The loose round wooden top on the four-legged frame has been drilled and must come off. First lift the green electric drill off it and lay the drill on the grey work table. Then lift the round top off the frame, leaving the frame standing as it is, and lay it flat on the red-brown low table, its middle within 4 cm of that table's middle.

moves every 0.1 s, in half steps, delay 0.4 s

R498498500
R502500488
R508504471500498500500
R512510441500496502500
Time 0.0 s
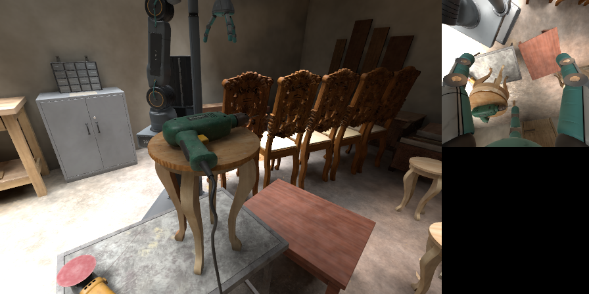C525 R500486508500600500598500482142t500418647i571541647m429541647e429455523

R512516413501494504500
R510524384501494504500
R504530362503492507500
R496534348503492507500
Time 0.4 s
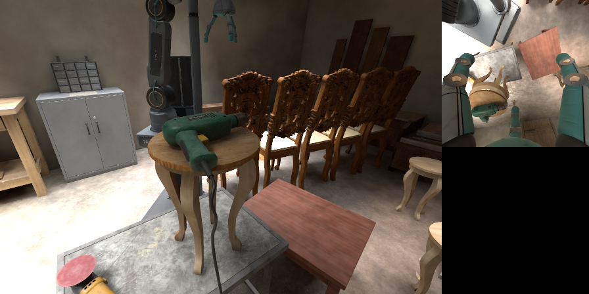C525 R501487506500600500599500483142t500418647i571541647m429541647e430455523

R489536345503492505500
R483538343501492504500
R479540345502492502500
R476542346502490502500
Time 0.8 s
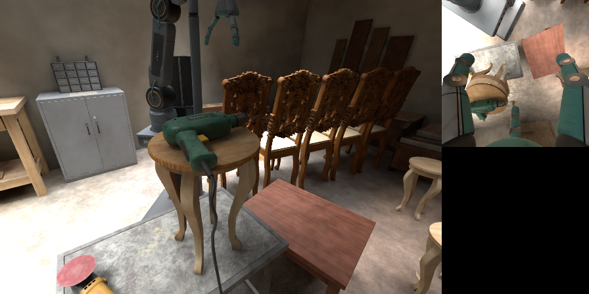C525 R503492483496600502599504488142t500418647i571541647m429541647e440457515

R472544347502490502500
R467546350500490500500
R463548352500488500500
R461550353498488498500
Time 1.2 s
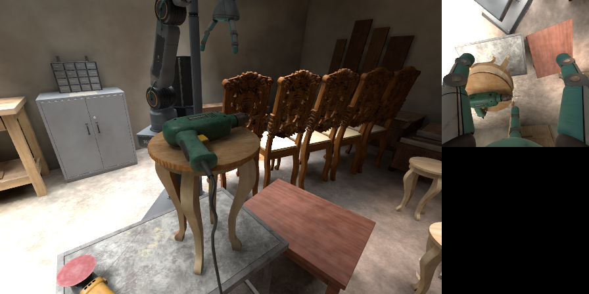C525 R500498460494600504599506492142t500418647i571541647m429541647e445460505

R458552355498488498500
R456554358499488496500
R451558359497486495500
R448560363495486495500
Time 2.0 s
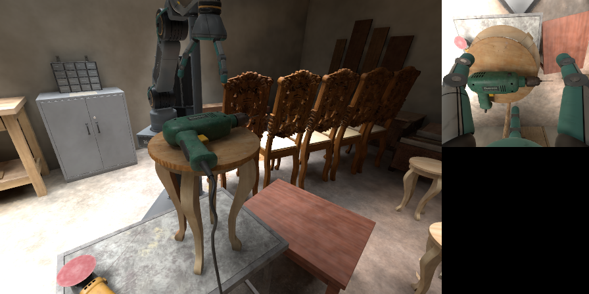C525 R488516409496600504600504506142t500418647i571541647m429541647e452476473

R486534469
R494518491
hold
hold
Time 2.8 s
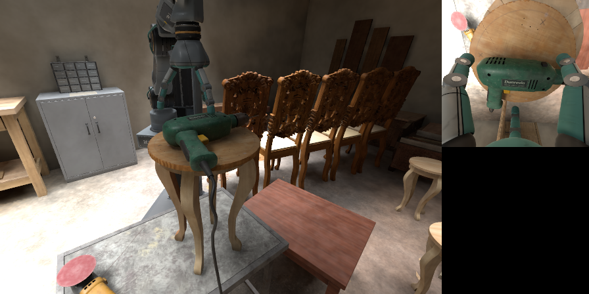C525 R479531387500600500599500517142t500418647i571541647m429541647e449490456

R497496504
R495496503
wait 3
R505512507
R510530510500502500500
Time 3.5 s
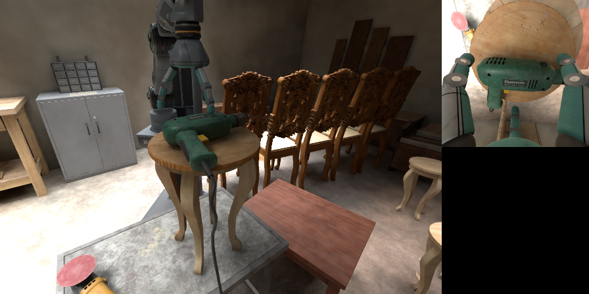C525 R479530387500600500599500517142t500418647i571541647m429541647e449489456

R512558511
R509578508500504500500
R503580505
R502570502
R500554502
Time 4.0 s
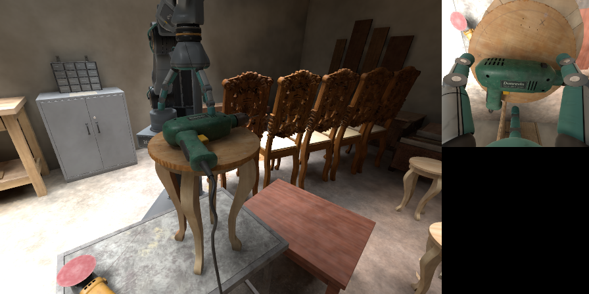C525 R480532388500600500599500516142t500418647i571541647m429541647e449488457

R498538502
R498522502
hold
hold
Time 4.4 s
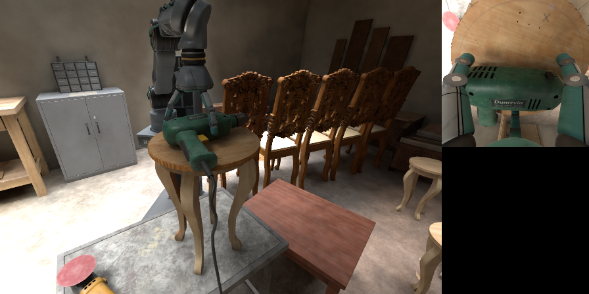C525 R481547388500600501599500515142t500418647i571541647m429541647e448486460

hold
hold
Rt500512500i490494500m510494500
hold
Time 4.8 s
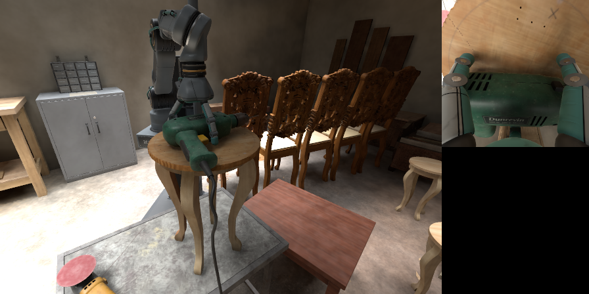C525 R481551388500600501599500515142t500418647i571541647m429541647e448486460

Rt500510499i491495499m509495499
Rt500506499i491495499m509495499
Rt500506500i490495500m510495500
Rt500506500i490494500m511494500
Rt500506500i489494500m501500500
Rt500507500i490494500m499500500
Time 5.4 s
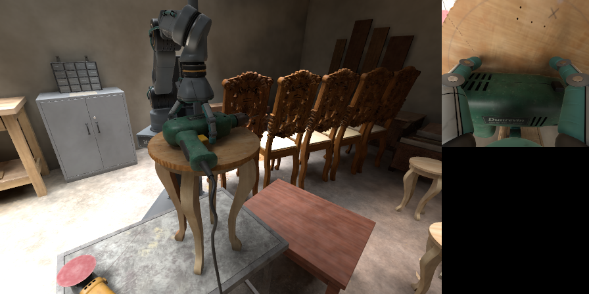C525 R481551388500600500599500515123t500430647i560535647m440535647e448486460

Rt500508500i490494500
Rt500508500i490494500
Rt500508500i490494500
Rt500508500i490494500
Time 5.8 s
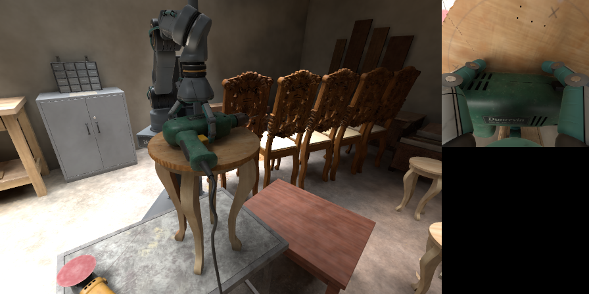C525 R481551388500600500599500515102t500439646i546527647m446531646e448486460

R498498502t500508500i501501500
Rt500511500
Rt500512500
Rt500512500
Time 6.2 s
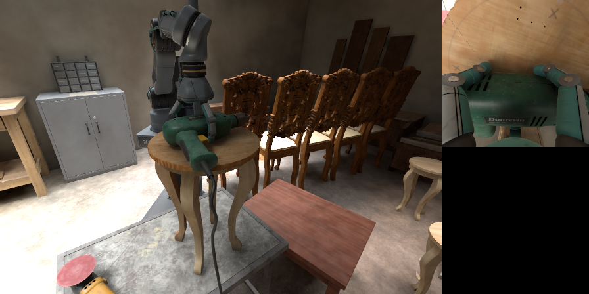C525 R481551388500600501599500515089t500448647i536520647m445532646e448486460

Rt500512500
Rt500513500
Rt500514499m501498501
Rt500515499
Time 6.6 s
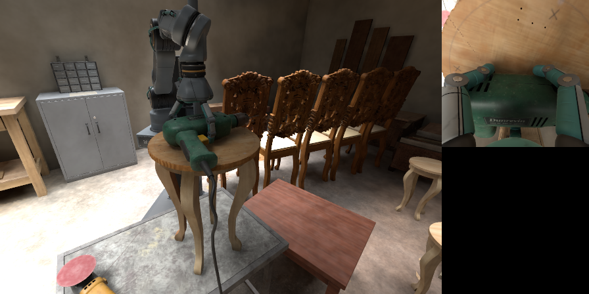C525 R481551388500600500599500514087t500453647i537522647m444533646e448485460

Rt500509497i492496498m509493501
Rt500519493i478487493m526484500
Rt500529488i468481486m540475495
Rt500531488i471484486m543474493
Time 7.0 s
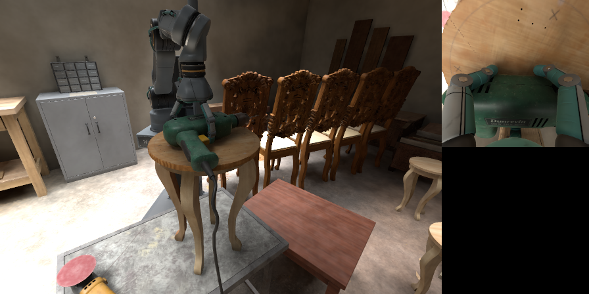C525 R481551388500600501599500514085t500458648i538522647m443534646e448485460

Ri475489488
hold
R499486504
R499474504
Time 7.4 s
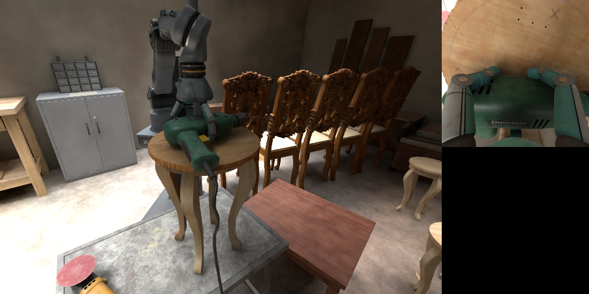C525 R481551388500600500599500514071t500462646i526510643m445534646e448486460

R499456504
R499436504
R497426504
R498432502
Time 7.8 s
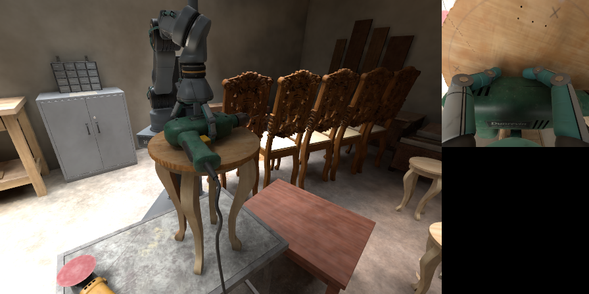C525 R481551388500600500599500514069t500464646i525508643m445534645e448485460

R498436502
hold
hold
hold
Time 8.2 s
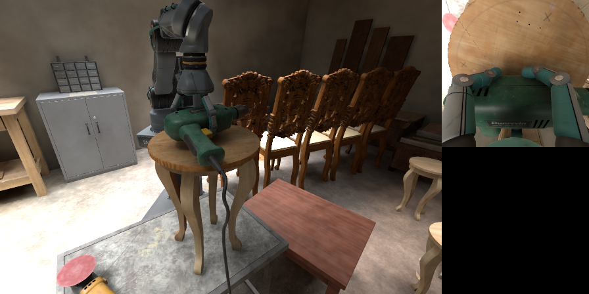C525 R481545388498600502599501514068t500465646i526506643m447536646e449486459

hold
hold
hold
hold
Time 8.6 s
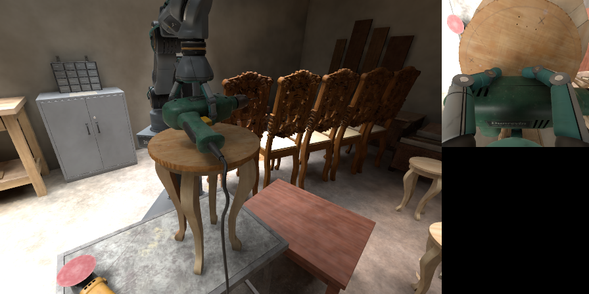C525 R481539389498600502599501514068t500465646i525506643m447536646e449487458

hold
hold
hold
hold
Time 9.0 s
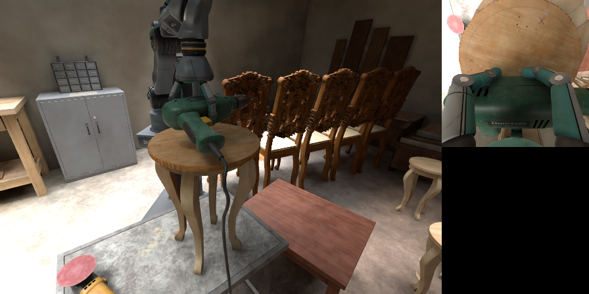C525 R481539388498600502599501515068t500465646i525506643m447536646e449488458

hold
hold
hold
hold
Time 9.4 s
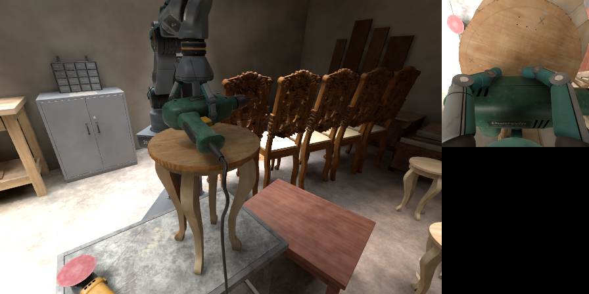C525 R481539388498600502599501515068t500465646i525506643m447536646e449488458

hold
hold
hold
hold
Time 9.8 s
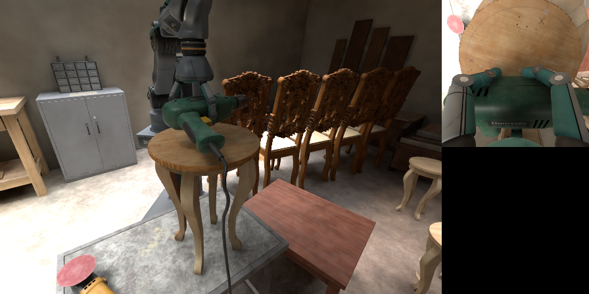C525 R481539388498600502599501515068t500465646i525506643m447536646e449488458

hold
R498472502
R491462502495498495500
R461452502495494495500
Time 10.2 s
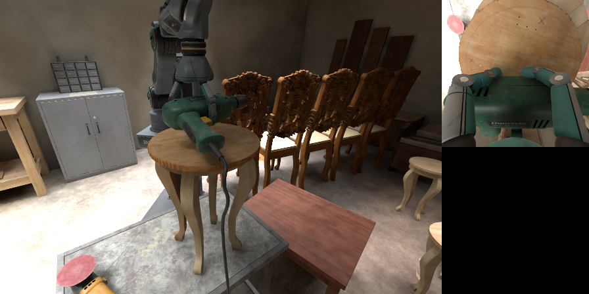C525 R481539388498600502599501515068t500465646i525506643m447536646e449488458

R423454505495488495500m539471494
R386462509497484495500
R363476513495482495500
R351492519495482495500
R347502522495484495500
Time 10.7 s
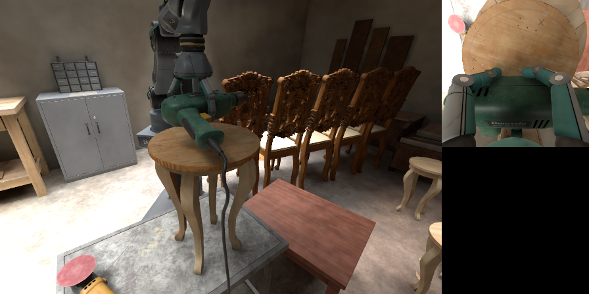C525 R480536388499600502599501516068t500465646i525506643m447536646e448487458

R348514526497486495500
R351526529496486497500
R359542530496486497500
R365556532495486497500
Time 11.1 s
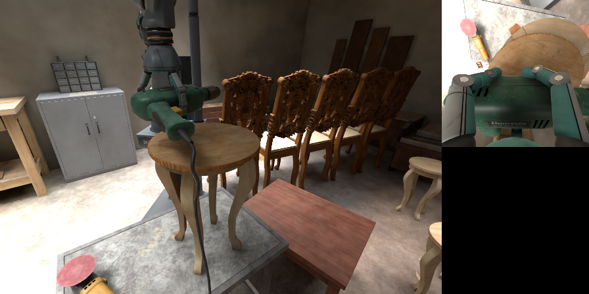C525 R458533390499600502597500526068t500465646i525506643m447536646e436477464

R377574530495488497500
R390590528496490497500
R409608524498492498500
R425620519498494498500
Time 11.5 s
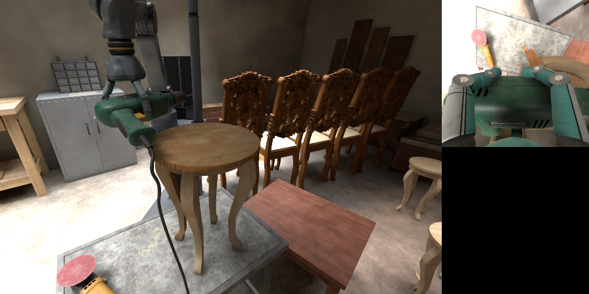C525 R430541395499600502594500535068t500465646i525506643m447536646e422470472

R442628515
R455632511
R465636509
R474640509497504495500
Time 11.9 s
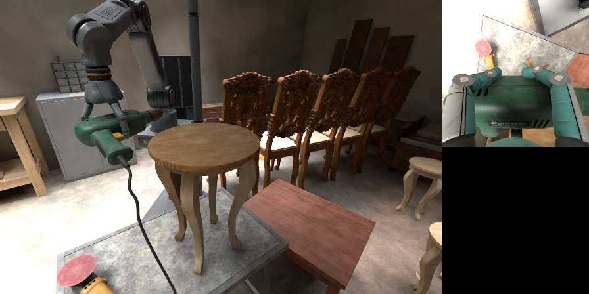C525 R414556398499600501591500540067t500465646i525506643m447536646e417469473

R482642509497506495500
R488642510497508495500
R492642511
R495642513496506497500
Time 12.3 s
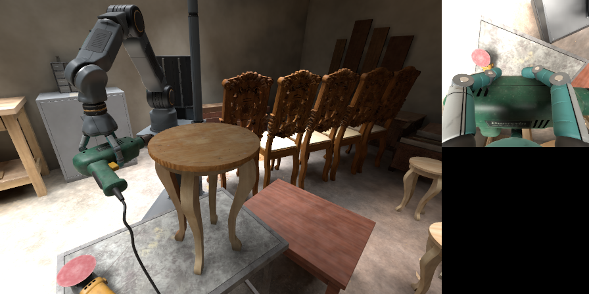C525 R404584400499600502591501542067t500465646i525506643m447536646e411477462

R497642514496508497500
R499642514497508495500
R501642515497508495500
R501640515497508495500
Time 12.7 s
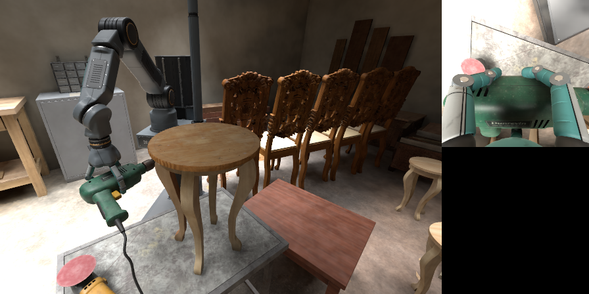C525 R402608401499600502592500539067t500465646i525506643m447536646e409486453

R502632513496506497500
R502620511496504497500
R501596506
R501572504
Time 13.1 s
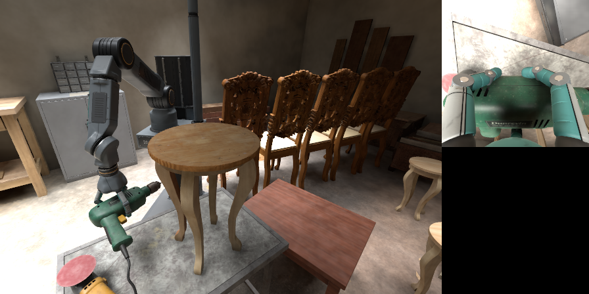C525 R402637403499600501594500534067t500465646i525506643m447536646e407507439

R502550502
R502536502
R500526500
R500518502
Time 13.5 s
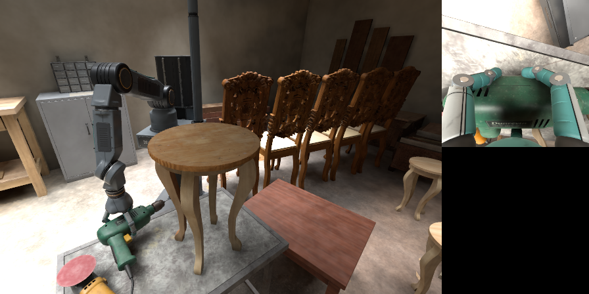C525 R402659405499600500595501532068t500465646i525506643m447536646e406524432

R500506502
hold
R502494502
hold
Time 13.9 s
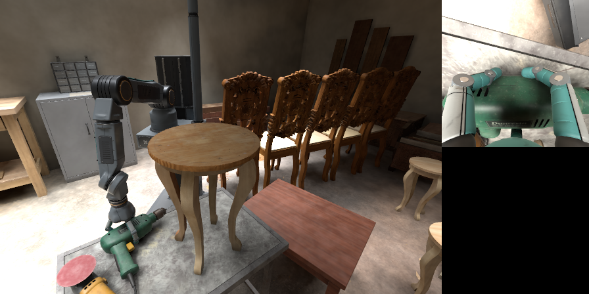C525 R402667405499600500595501532067t500465646i525506643m447536646e406529430

hold
hold
hold
hold
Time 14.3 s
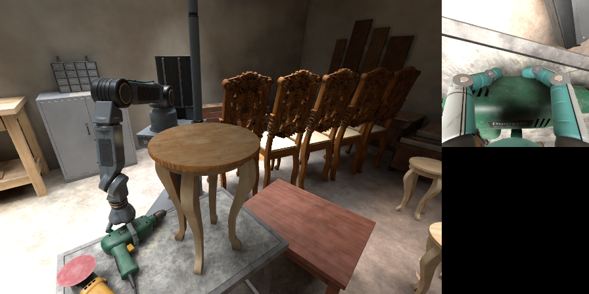C525 R402669405500600499595500532067t500465645i525506643m447536646e405531430

hold
hold
R500500500502500500500t500516495i486496494m525483499
Rt500503499i497499499m504497501
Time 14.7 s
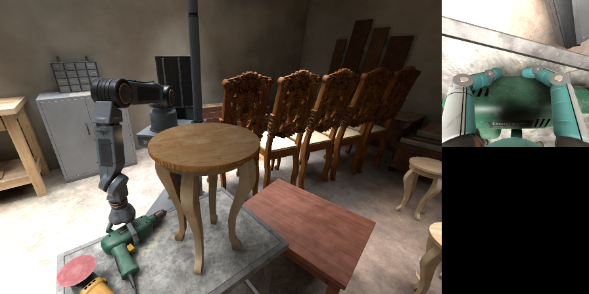C525 R402669405501600499595500532067t500465645i525506643m447536646e405531430

Rt500498500i501501500m498501500
R502498502t500497500i503502500m497501500
Rt500489500i509508501m493502500
Rt500473500i530522502m483506500
Rt500462500i541532500m486504501
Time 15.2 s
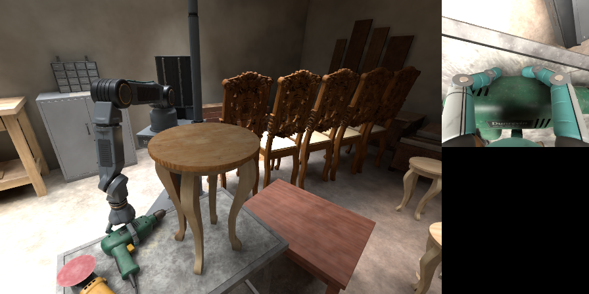C525 R402669405501600499595500532071t500463646i527506643m446537646e405531430

Rt500476500i528523500
Ri510511499
Rm500499501
Rm500499500
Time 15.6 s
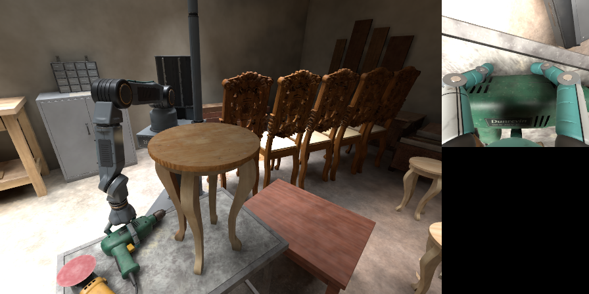C525 R402669405500600500595500532109t500443647i546520647m433542646e405532430

Ri499500501m501498500
R500492502
R500474502
R500450502m502499500
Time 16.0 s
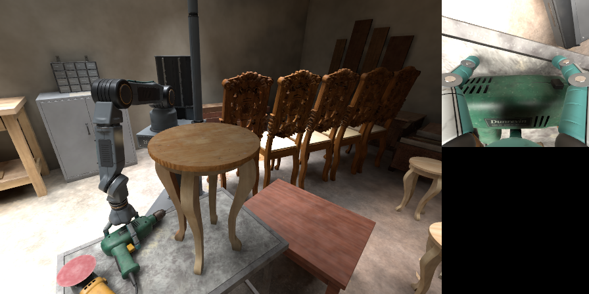C525 R402669405500600500595500532139t500426647i565537646m428542647e405532430

R498424502m504498500
R498402500498498502500m506497500
R500380492489494504500
R504370480478490506500
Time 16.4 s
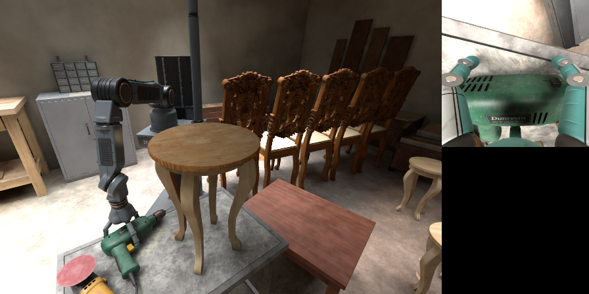C525 R402667405500600500595500532137t500426646i564537647m430540647e405531430

R509380467466484507500
R510404461460482506500
R512430464463482503500
R512448470467484499500
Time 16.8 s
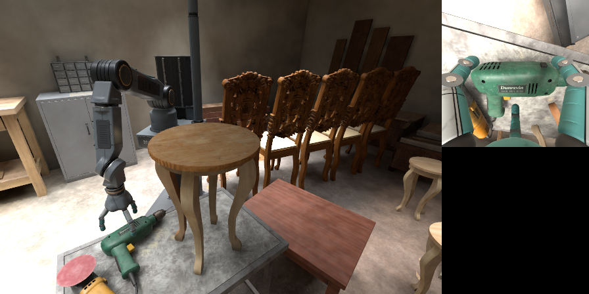C525 R402647403498600494594503534132t500426647i564537647m436537647e407512437

R512458474472486496500
R512454470471484494500
R514446464465482491500
R515436456458480487500
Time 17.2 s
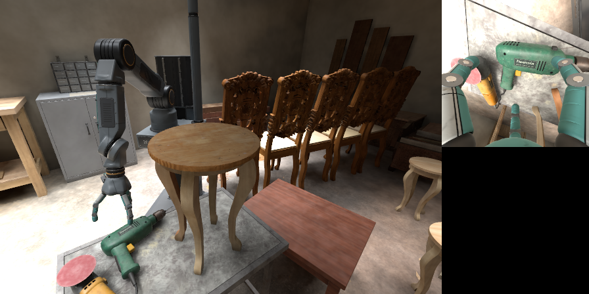C525 R403634397497597475590514541132t500426647i564537647m436537647e409501442

R517430455455478483500
R517428455455476479500
R519426455456474475500
R519426457457472473500
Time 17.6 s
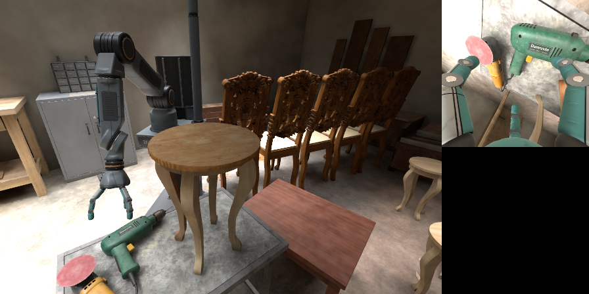C525 R406626391503590457586519547132t500426647i564537647m436537647e408496445

R519424457457472471500
R519420459459470471500
R518418461459470471500
R520418463459468469500
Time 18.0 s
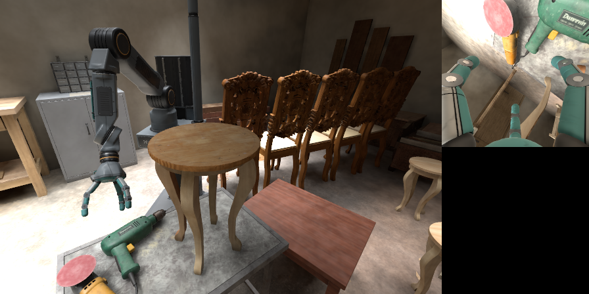C525 R410613382521575437582522553132t500426647i564537647m436537647e403493449

R519416465459466469500
R521414470461464470500
R520412473461462470500
R523412476463462470500
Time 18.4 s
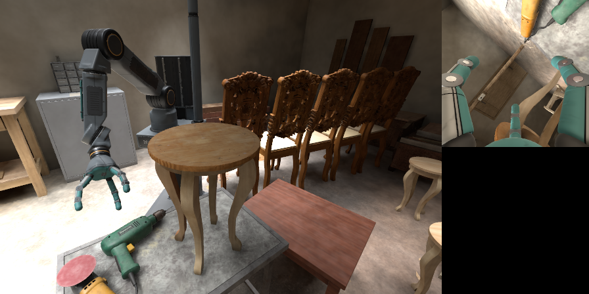C525 R414599374544553427575523562132t500426647i564537647m436537647e396493450

R525412479463460472500
R530414482464456474500
R536416483464454478500
R544420485461452480500
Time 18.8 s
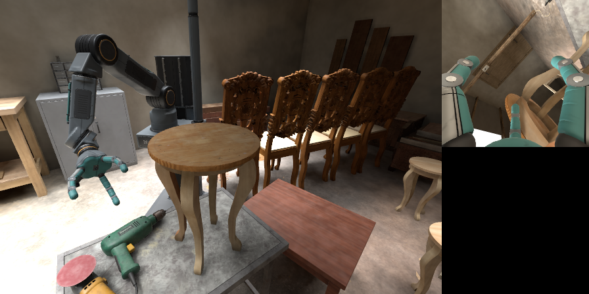C525 R418584369566527430565525571132t500426647i564537647m436537647e390498449

R554426487459450483500
R560436488462452486500
R564448487469458490500
R558460485479466494500
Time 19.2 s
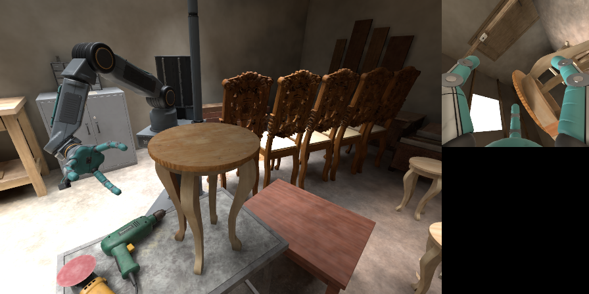C525 R424569366584503446550533580132t500426647i564537647m436537647e388504445

R548472485489476496500
R533484488
R518490493498494500500
hold
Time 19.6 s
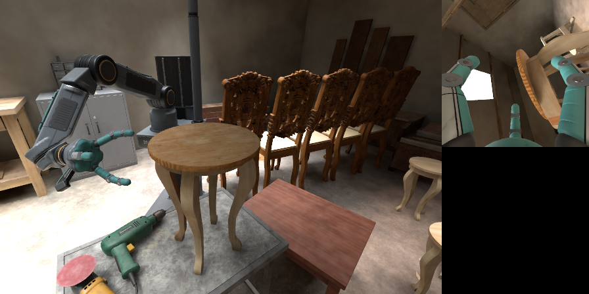C525 R434558364595488472530547583132t500426647i564537647m436537647e391513439

hold
hold
R504498503t500505500i496497500m505497500
R510498502t500511500i490494500m510494500
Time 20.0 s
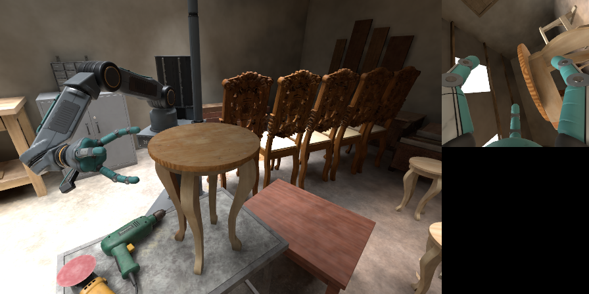C525 R440556362597487481523549584132t500426647i564537647m436537647e395518436

R518498502500498498500t500510500i490494500m510494500
R524498503500496498500t500508500i490495500m510494500
R528498502500494500500t500505500i490495500m510494500
R532498503t500505500i490494500m510494500
R534498503500494500500t500506500i490494500m510494500
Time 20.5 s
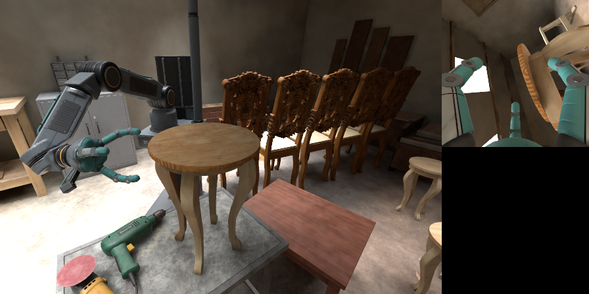C525 R441555362597486481523549584112t500435647i556532647m445532647e396518436

R534498503500494500500t500508500i490494500m510494500
R536498503500494500500t500509500i490494500m510494500
R536498503500494500500t500509500i490494500m510494500
R536498503t500510500i489494500m511494500
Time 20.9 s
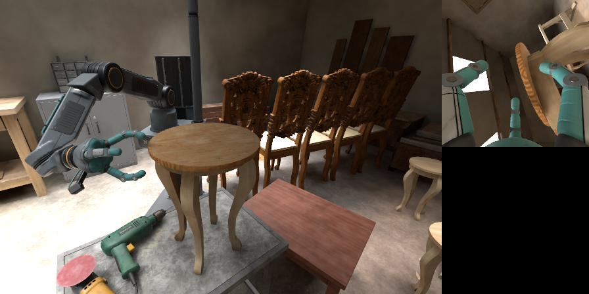C525 R446556362598486484521549585093t500441647i545526647m455526647e398519435

R534496503500496500500t500512500i489494500m511494500
R532496503500496500500t500512500i489493500m511494500
R528496502498494500500t500512500i489493500m511494500
R522498502t500512500i489493500m511493500
